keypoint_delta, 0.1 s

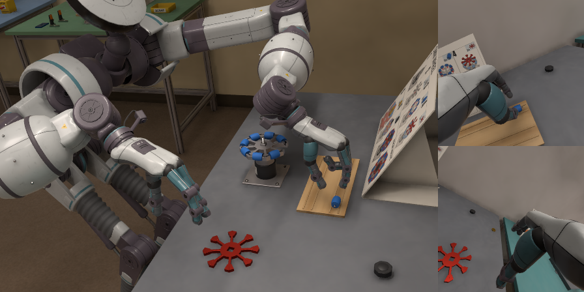R -163 614 814, 20 94 -26, 73 -32 -60, 119, tips 21 -14 152, 30 130 154, 6 130 155. L 186 738 1029, 8 97 -24, -93 16 33, 16, tips 21 -32 153, 23 -84 155, 9 -54 92. Camera 815, -6 50 86, 99 13 0

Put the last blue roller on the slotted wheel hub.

R500500500500499501500499501t500500500m500500500 L505513496504499498496501502t500500500i500500500m500500500
